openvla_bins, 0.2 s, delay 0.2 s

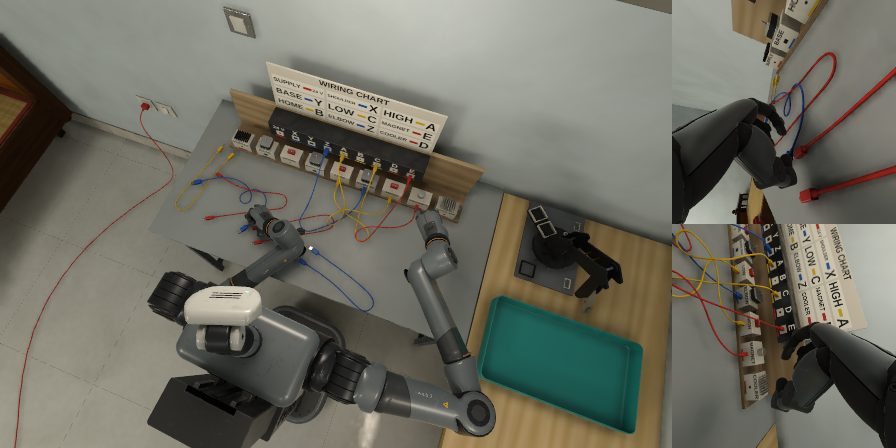R 295 3 1167, 43 -3 90, -40 -90 16, 16, tips 17 24 108, 26 69 109, 6 44 74, -13 40 66. L -288 0 1354, -54 35 77, 36 92 -17, 17, tips 17 -23 108, 26 -69 109, 6 -43 74, -13 -40 66. Base. Camera 2108, 0 -34 -94

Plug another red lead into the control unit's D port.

128 128 128 128 128 128 43 128 128 128 128 128 128 128 128 128 128 128 128 127 129 130 128 128 129 44 128 128 128 128 128 128 128 128 128 128 128 128 128 128 128
